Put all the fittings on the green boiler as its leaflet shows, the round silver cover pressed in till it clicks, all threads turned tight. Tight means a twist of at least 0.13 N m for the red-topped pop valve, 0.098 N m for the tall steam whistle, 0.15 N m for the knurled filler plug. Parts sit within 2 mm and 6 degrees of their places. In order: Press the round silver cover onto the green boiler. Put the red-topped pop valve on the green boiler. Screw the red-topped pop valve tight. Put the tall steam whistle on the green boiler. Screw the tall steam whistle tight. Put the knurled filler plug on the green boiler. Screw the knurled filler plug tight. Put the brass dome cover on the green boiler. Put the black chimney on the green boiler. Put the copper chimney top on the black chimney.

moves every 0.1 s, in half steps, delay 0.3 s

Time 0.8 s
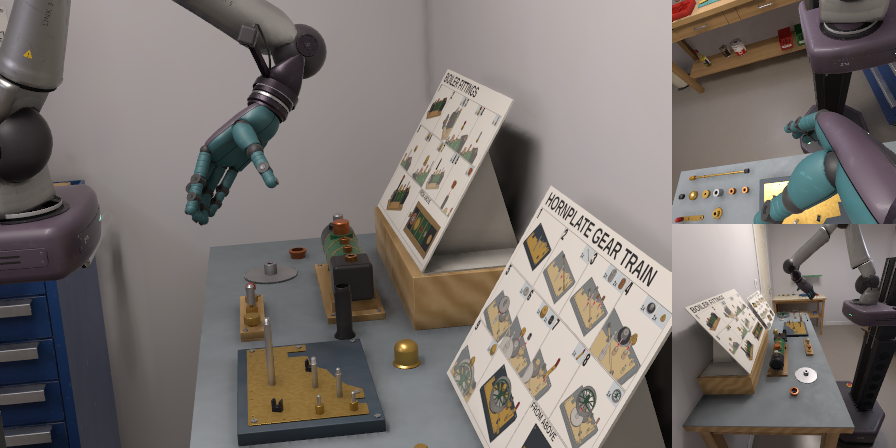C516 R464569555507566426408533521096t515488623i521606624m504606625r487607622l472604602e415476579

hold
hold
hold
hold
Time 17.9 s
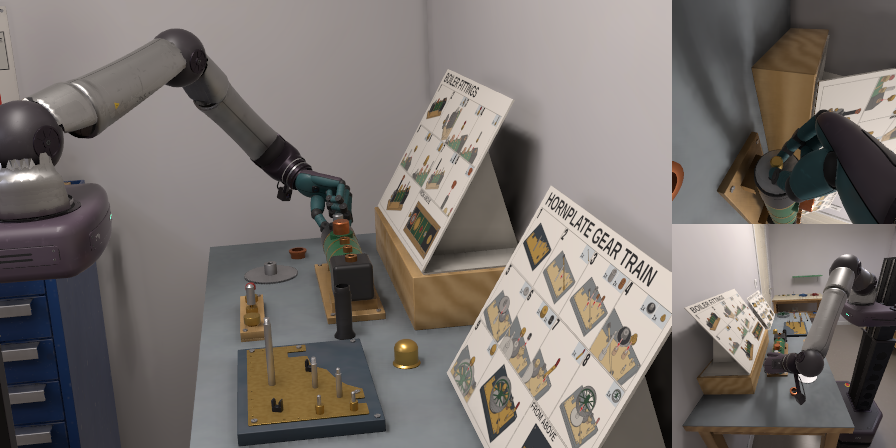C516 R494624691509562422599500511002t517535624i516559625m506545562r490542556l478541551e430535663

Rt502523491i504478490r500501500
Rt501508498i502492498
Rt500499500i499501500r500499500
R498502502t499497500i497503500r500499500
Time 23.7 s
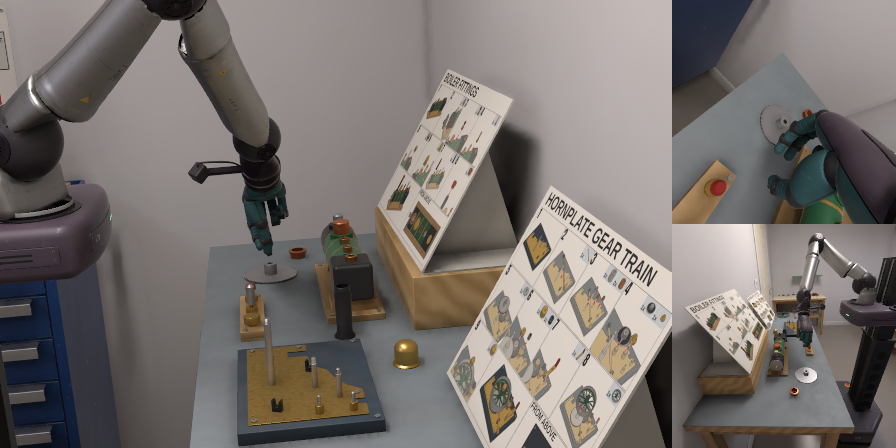C516 R462616648511599501472502596025t515526624i524567625m506567625r490540566l478539559e447503562

hold
hold
hold
R500498502
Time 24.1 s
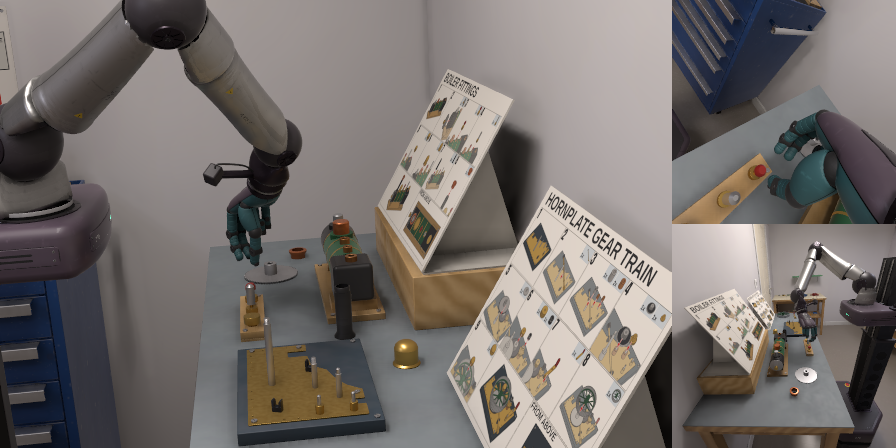C516 R457616637500600500448500585025t515526624i524567625m506567625r490540566l478539559e447509553

hold
R500498502
R500500504
R500500504
hold
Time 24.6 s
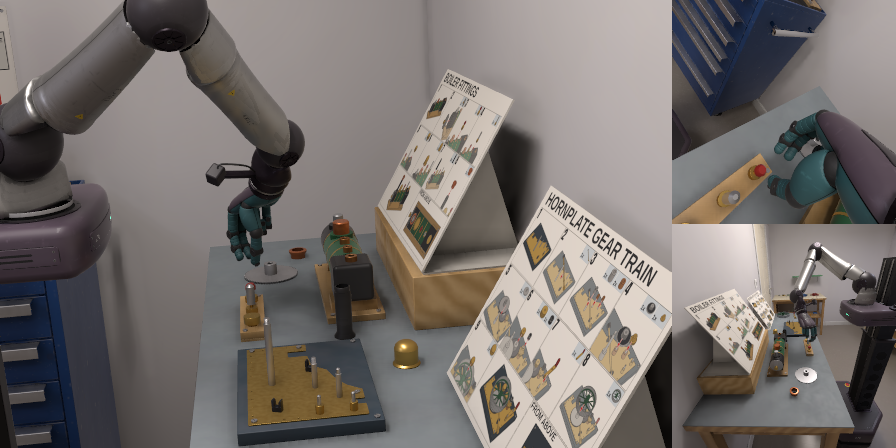C516 R457616637500600500448500585025t515526624i524567625m506567625r490540566l478539559e447509553

hold
hold
R494516495
R493534493
R492550495
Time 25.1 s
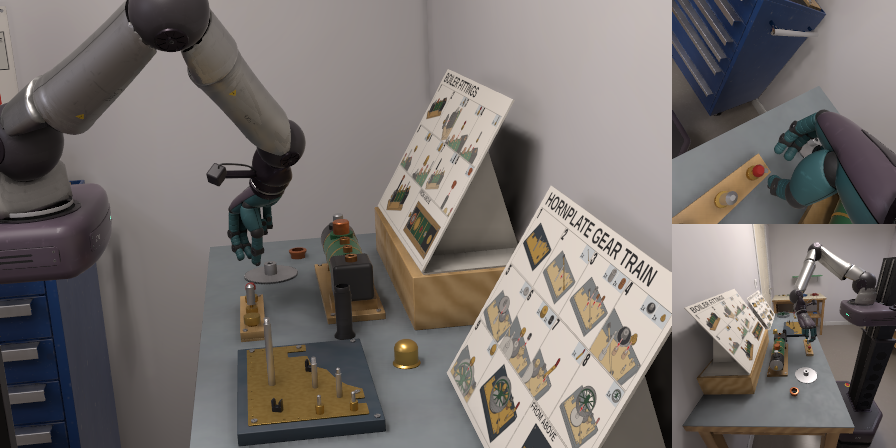C516 R457616638500600500448500585025t515526624i524567625m506567625r490540566l478539559e448510553

R496554498
R498550498
R496540500
R496524500
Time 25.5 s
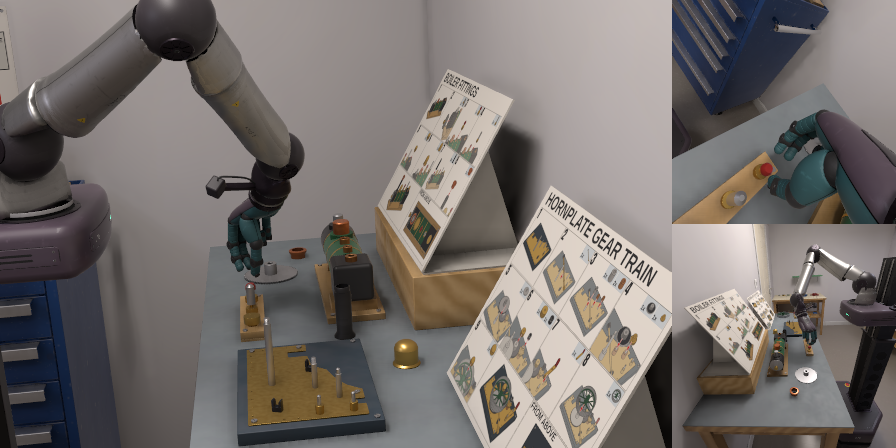C516 R456622637500600500448500585025t515526624i524567625m506567625r490540566l478539559e450512553

hold
hold
hold
hold
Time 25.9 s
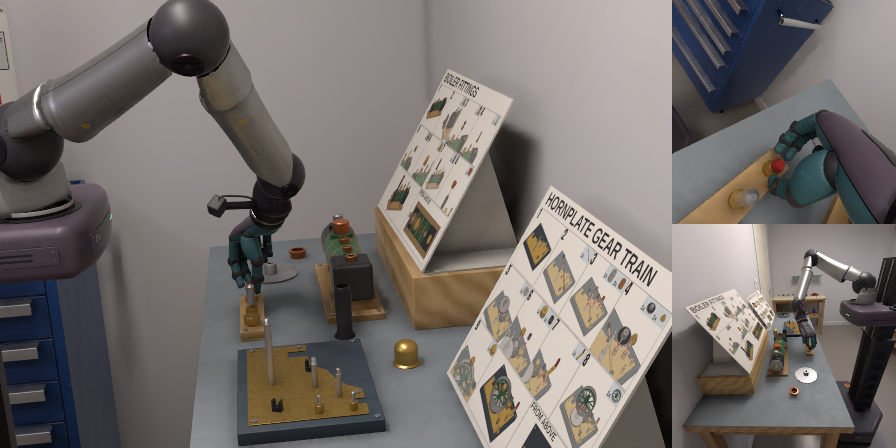C516 R456629637500600500448500585025t515526624i524567625m506567625r490540566l478539559e453518554

hold
R498498498
R498498496
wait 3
Rt500505500i500496500m500496500
hold
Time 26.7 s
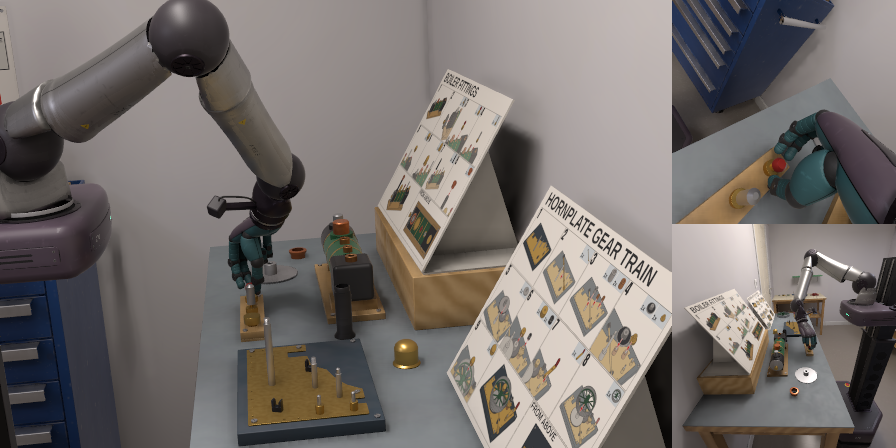C516 R456629637500600500448500585025t515526624i524567625m506567625r490540566l478539559e453518554

Rt500505500i500495500m500496500
Rt500504500i500495500m500496500
Rt500504500i500495500m500496500
Rt500504500i500495500m500496500
Rt500502500i500499500m501500500
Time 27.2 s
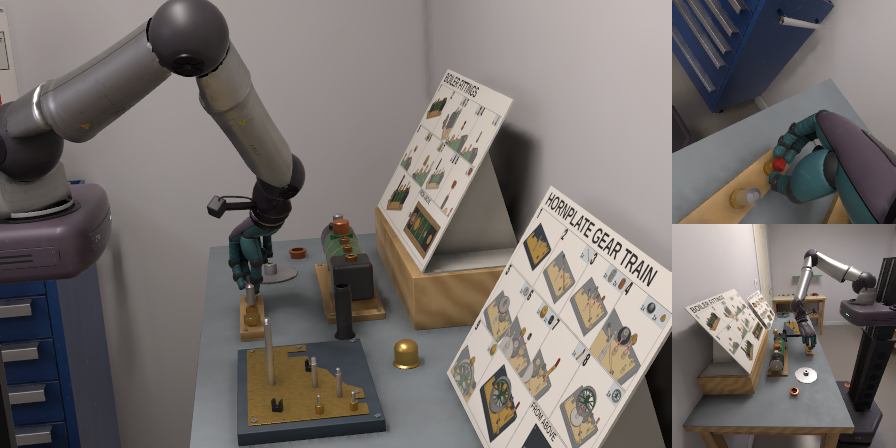C516 R456629637500600500448500585016t515532624i524563625m506563625r490540566l478539559e453518554

Rt501508497i499497498m500498498r500500499l501500499
Rt501514495i499494497m500495497r500500497l501500497
Rt501515494i499493497m499493497
R498496500i499492498r500500497l501500497
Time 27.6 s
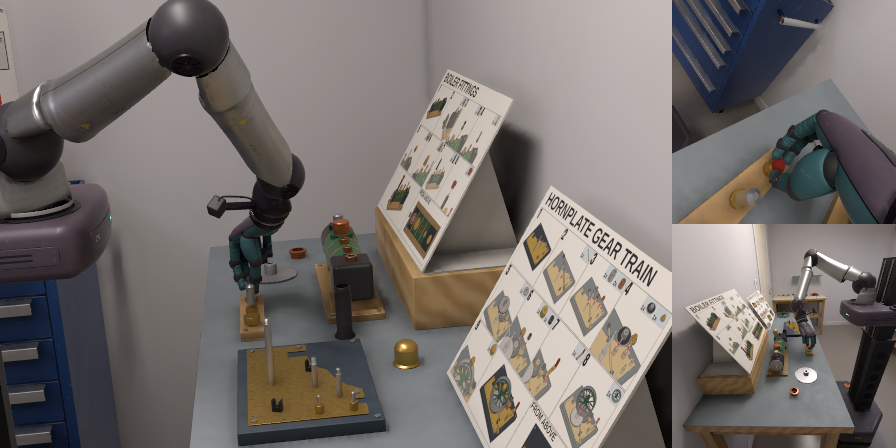C516 R456629637500600500448500585012t515533625i524560626m506561625r490540566l478539559e453518554

R500486500500498500500t501513496r500500497
R506472503500492500500m500492497l500500498
R527458511500474500500r500500497l500500498
R548450519500452500500
